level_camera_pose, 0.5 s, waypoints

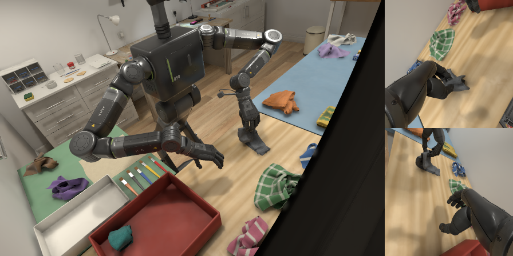R -52 701 595, 5 100 0, 99 -5 14, 59, tips 15 10 124, 21 84 125, 4 84 125, -13 85 122, -27 87 110. L 136 722 810, -3 100 8, -27 -8 96, 3, tips 16 -42 122, 21 -60 125, 4 -59 124, -13 -55 122, -28 -57 109. Base. Camera 1619, -11 64 76, 99 17 0
R487675399505600500599495514059t500500500i500500500m500500500r500500500l500500500 L534680453497600508473492596003t500500500i500500500m500500500r500500500l500500500 B500500500

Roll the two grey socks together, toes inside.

L533683458500600494496506600000t500493497i500506498m500502499
